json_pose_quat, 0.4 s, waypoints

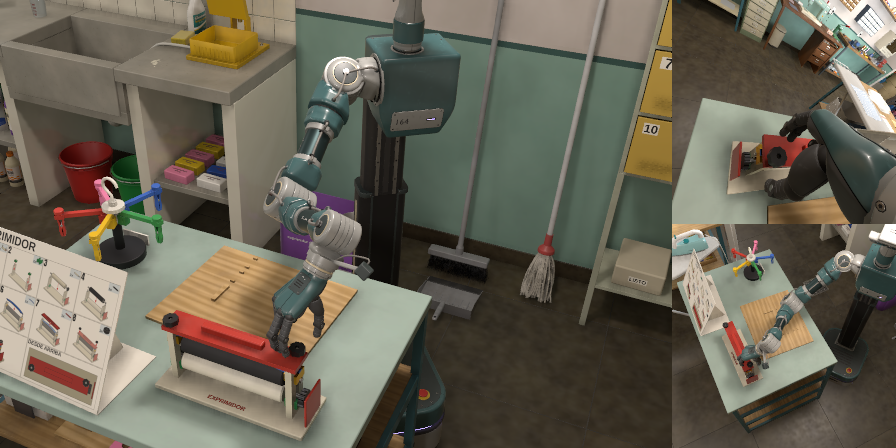R 660 -390 190, 6 1 -100, 43 -90 2, 65, tips 15 6 124, 24 87 125, 6 87 125, -10 40 66, -22 40 59. Base. Camera 1716 -588 1171, -81 20 -55, 23 97 2
{"arm": {"position": [0.660, -0.390, 0.190], "rotation": [0.003, 0.975, 0.220, 0.028], "gripper": 0.065, "thumb": [0.015, 0.006, 0.124], "index": [0.024, 0.087, 0.125], "middle": [0.006, 0.087, 0.125], "ring": [-0.010, 0.040, 0.066], "little": [-0.022, 0.040, 0.059]}, "base": [0.000, 0.000, 0.000]}

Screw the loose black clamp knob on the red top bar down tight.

{"arm": {"position": [0.618, -0.358, 0.221], "rotation": [-0.018, 0.968, 0.193, 0.157], "thumb": [0.015, 0.007, 0.124], "middle": [0.006, 0.086, 0.125], "ring": [-0.010, 0.040, 0.065]}}
